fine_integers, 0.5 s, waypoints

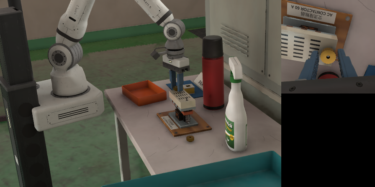R 384 -322 927, 0 0 -100, -8 100 0, 34. Camera -471 -1783 1553, 40 84 -36, 89 -46 -8
38359,-32204,92713,1210,-31346,-37,3366

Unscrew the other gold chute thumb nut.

38307,-32194,92721,-16030,-26919,-52,3366
